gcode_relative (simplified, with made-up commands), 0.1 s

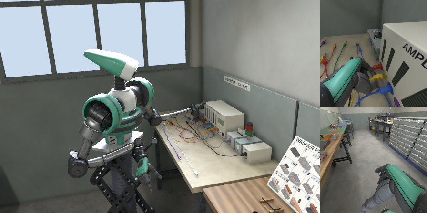R 277 -196 91, 60 0 -80, -1 -100 -1, 72, tips 15 -12 123, 15 106 124, 6 43 74, -10 40 66, -22 39 60. L 295 789 57, 48 33 -81, 61 -79 3, 8, tips 13 -32 123, 15 -67 126, 6 -44 68, -10 -42 60, -22 -40 54. Base. Camera 753 -1244 850, -36 88 -30, 93 37 -5

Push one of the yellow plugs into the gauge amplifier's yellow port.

T1 G91 G1 X0.0 Y0.0 Z0.0 A0.0 B0.0 C0.0 S71.5
T2 G91 G1 X-4.1 Y-1.6 Z-0.3 A0.5 B0.2 C-0.7 S9.6
T2 M100 (thumb) 0.4 1.0 -0.1
T2 M100 (middle) 0.0 -0.9 1.7
T2 M100 (ring) 0.0 -0.4 1.5
